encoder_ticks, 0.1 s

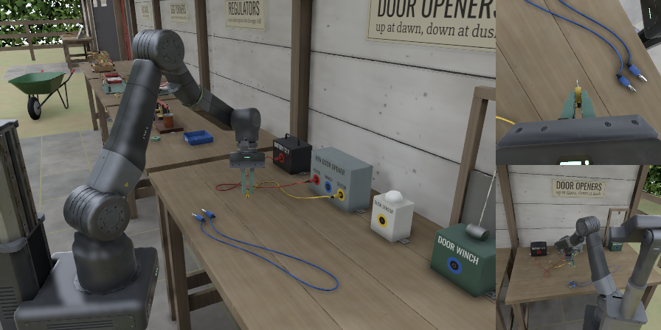R joints -48 40 84 -11 70 147, 447 272 82, -3 -30 -95, -100 8 1, 11. Torso joints 451. Base. Camera 365 -892 630, 7 93 -37, 100 -8 -2
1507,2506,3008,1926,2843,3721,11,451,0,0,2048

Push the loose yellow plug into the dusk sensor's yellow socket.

1568,2468,3014,1914,2798,3500,0,451,0,0,2048
